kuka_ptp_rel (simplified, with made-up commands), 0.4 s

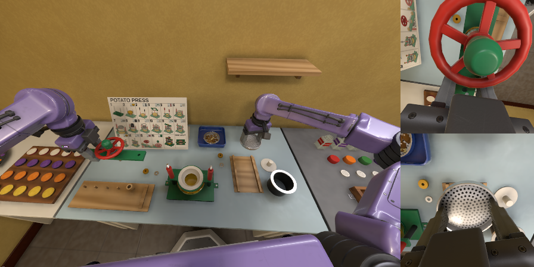R joints 114 60 61 103 -52 -95 65, 505 -296 161, 0 0 -100, 6 -100 0, 72. L joints 118 76 77 117 -35 -124 -15, 428 328 264, 0 0 -100, -99 15 0, 35. Torso joints 755. Base. Head -6 49. Camera 129 -8 669, 66 -7 -75, -11 -99 0

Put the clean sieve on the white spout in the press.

R: PTP_REL {A1 4.99, A2 -7.66, A3 1.44, A4 6.88, A5 5.57, A6 -0.26, A7 12.98}
R: GRIP(75.1)
L: PTP_REL {A1 -0.08, A2 0.03, A3 -0.03, A4 0.05, A5 -0.15, A6 0.13, A7 -0.08}
L: GRIP(0.3)
